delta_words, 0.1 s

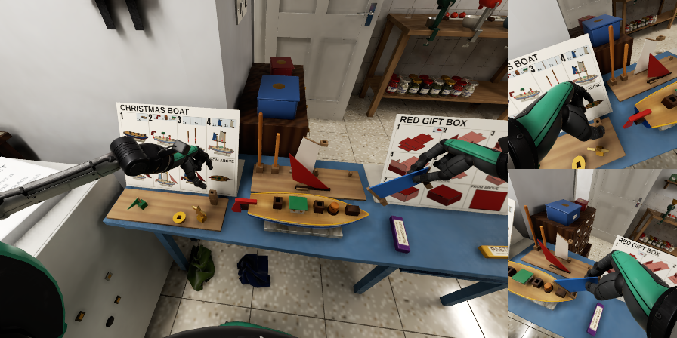R 361 357 314, -38 91 13, 11 -10 99, 0, tips 15 39 124, 24 52 126, 6 53 125, -10 42 56, -22 42 51. L -139 455 403, 40 91 -2, -13 4 -99, 36, tips 15 -11 125, 15 -82 126, 6 -43 74, -10 -40 66, -21 -39 60. Base. Head 12 45. Camera 631, 0 73 68, 100 1 0

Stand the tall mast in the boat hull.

R right 1t503518493i497491496m499491496r500500501l501499501 L right 24 up 24 away 27 ccw 1 tipleft 1 close 11t500493500i500508500m500499500r500500500l500500500 B500500500
